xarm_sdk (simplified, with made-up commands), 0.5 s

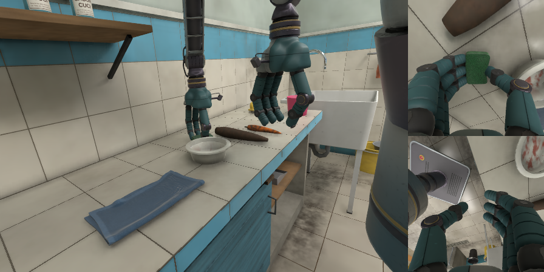R 403 198 175, 0 0 -100, 91 41 0, 44, tips 0 -38 232, 37 35 235, 0 35 234, -37 35 234. L 736 439 34, -1 0 -100, -97 -24 1, 49, tips 0 39 232, 37 -37 234, 0 -39 234, -37 -37 235. Camera -220 506 343, 95 -8 -31, -11 -99 -8
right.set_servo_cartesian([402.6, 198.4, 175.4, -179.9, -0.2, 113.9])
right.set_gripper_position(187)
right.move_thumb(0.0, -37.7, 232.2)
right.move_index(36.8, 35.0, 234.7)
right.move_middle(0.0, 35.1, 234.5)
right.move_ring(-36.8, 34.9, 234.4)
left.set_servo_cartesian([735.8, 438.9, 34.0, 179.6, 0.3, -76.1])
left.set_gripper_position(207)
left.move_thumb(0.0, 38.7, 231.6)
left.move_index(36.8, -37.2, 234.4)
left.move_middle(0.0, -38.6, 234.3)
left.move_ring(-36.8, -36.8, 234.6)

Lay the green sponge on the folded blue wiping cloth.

right.set_servo_cartesian([402.5, 198.3, 175.4, -179.9, -0.3, 113.9])
right.set_gripper_position(188)
right.move_thumb(0.0, -38.0, 232.1)
right.move_index(36.9, 34.4, 234.5)
right.move_middle(0.0, 34.4, 234.4)
right.move_ring(-36.9, 35.3, 234.5)
left.set_servo_cartesian([736.0, 438.9, 87.1, 179.6, 0.3, -76.1])
left.set_gripper_position(135)
left.move_thumb(0.0, 32.2, 230.5)
left.move_index(36.9, -32.5, 233.4)
left.move_middle(0.0, -35.0, 233.8)
left.move_ring(-36.9, -33.1, 234.0)
